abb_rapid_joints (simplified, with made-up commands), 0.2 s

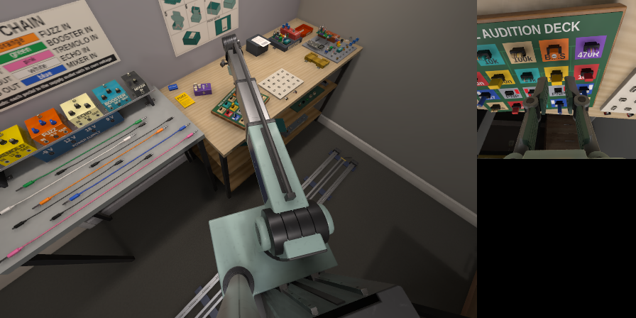R joints 4 90 198 198 -10 -101 136, 861 -92 92, -19 -16 -97, 63 -78 1, 23. Torso joints 687. Base. Camera 18 152 790, 47 -13 -87, -27 -96 0
MoveAbsJ [3.7,90.3,198.3,198.1,-10.2,-100.6,136.3], v10, fine, tool0;
g_MoveTo 22.7;
Set_torso [687.4];
Set_base [0.0,0.0,0.0];

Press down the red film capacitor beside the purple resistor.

MoveAbsJ [8.7,90.4,192.1,191.9,-2.6,-92.4,133.7], v200, fine, tool0;
g_MoveTo 0.0;
Set_base [0.1,-0.2,0.0];
